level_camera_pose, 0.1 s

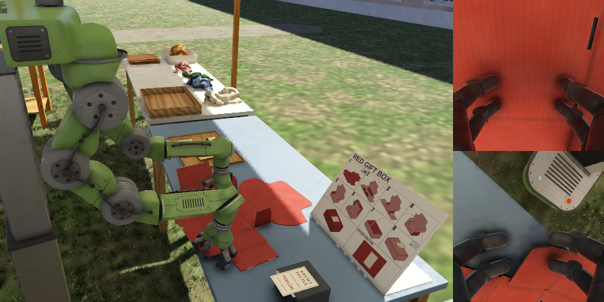R -23 843 893, -19 98 9, -88 -21 42, 45, tips 18 -31 130, 18 30 131, -18 31 131, -18 -30 131. L 3 831 1189, 1 100 0, -49 0 87, 73, tips 18 44 146, 18 -45 146, -18 -45 146, -18 45 146. Base. Camera 848, 1 45 90, 100 -3 0
R494711473481598509412479542045t500500500i500500500m500500500r500500500 L501708547501600500451500587073t500500500i500500500m500500500r500500500 B500500500

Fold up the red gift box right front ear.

R493711477481598509412479543045r500501500 L500710547500600501451499587076i500497501m500500501r500502501
